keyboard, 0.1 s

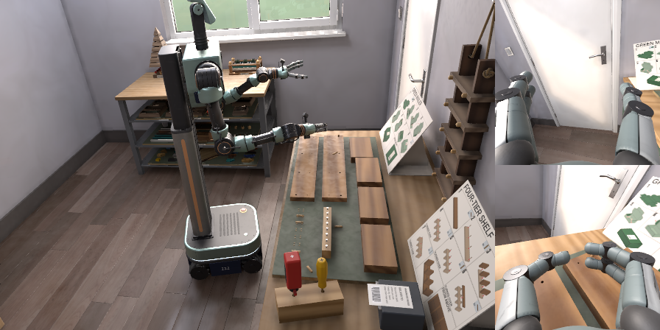R 299 884 1819, 77 25 59, 64 -34 -69, 19, tips 0 -19 129, 12 17 131, -12 18 131. L 252 696 2204, 100 -1 4, 5 24 -97, 126, tips 0 75 145, 12 -74 147, -12 -74 147. Base. Camera 1784, -5 51 86, 100 10 0

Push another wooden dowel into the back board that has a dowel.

R> d1 s3 k1 j1 x1 thumb 0 1 -1
